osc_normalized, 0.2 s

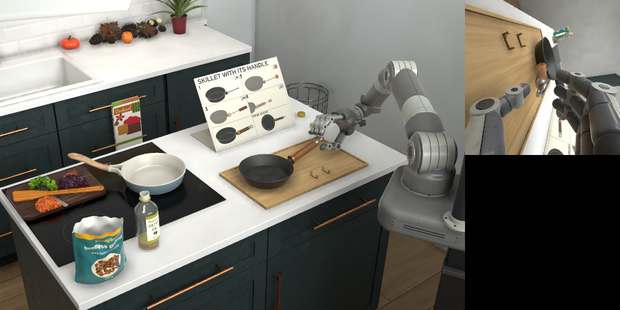R 505 -371 996, 43 86 -26, 40 7 91, 42, tips 0 -34 176, 30 31 178, 0 31 178, -30 31 178. Base. Camera -102 1642 2099, 38 -78 -49, -90 -44 0

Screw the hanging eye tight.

[0.000, 0.000, 0.000, -0.234, -0.485, 0.137, 0.45, 0.000, 0.000, 0.000, 0.000, 0.000, 0.000, 0.000, 0.000, 0.000, 0.000, 0.000, 0.000, 0.000, 0.000, 0.000]
